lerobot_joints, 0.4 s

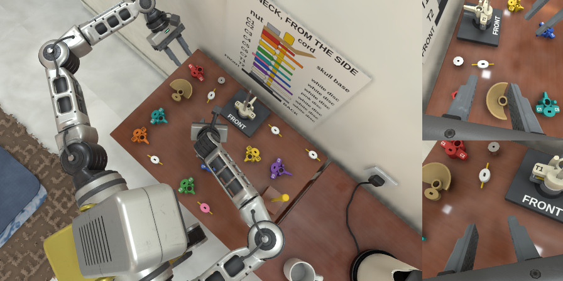R joints 98 -2 -103 92 -110 51 50, 417 188 113, 33 47 -82, 82 -57 0, 40. L joints 102 80 -100 78 134 -83 102, 443 408 187, 19 -66 -73, -96 -27 0, 40. Torso joints 360. Base. Camera 263 -67 1117, 12 19 -97, 86 -52 0
{"right_j1.pos": 97.6, "right_j2.pos": -2.4, "right_j3.pos": -102.9, "right_j4.pos": 92.4, "right_j5.pos": -109.8, "right_j6.pos": 51.2, "right_j7.pos": 50.4, "right_grip.pos": 36, "left_j1.pos": 102.2, "left_j2.pos": 80.5, "left_j3.pos": -99.7, "left_j4.pos": 78.1, "left_j5.pos": 133.5, "left_j6.pos": -83.0, "left_j7.pos": 101.7, "left_grip.pos": 37, "t1.pos": 360.1, "forward.pos": 0.0, "left.pos": 0.0, "turn_left.pos": 0.0}

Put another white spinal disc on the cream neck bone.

{"right_j1.pos": 96.7, "right_j2.pos": -2.2, "right_j3.pos": -101.6, "right_j4.pos": 97.1, "right_j5.pos": -102.5, "right_j6.pos": 49.5, "right_j7.pos": 34.4, "right_grip.pos": 36, "left_j1.pos": 102.2, "left_j2.pos": 80.5, "left_j3.pos": -99.7, "left_j4.pos": 78.1, "left_j5.pos": 133.5, "left_j6.pos": -83.0, "left_j7.pos": 101.7, "left_grip.pos": 37, "t1.pos": 360.1, "forward.pos": 0.0, "left.pos": 0.1, "turn_left.pos": 0.0}
